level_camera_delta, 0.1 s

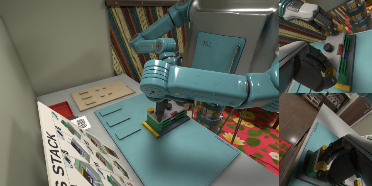R 161 345 538, 0 100 0, 36 0 -93, 22, tips 12 29 124, 24 65 125, 6 67 125. L 72 345 411, 0 100 0, -19 0 -98, 22, tips 17 -28 124, 24 -66 125, 6 -65 124. Base. Camera 443, 0 52 86, 100 0 0

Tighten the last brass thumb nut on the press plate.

R499500499501444500503t500499500i500501500m500501500 L502500500500445500499t499499500i500500500m500500500 B500500500
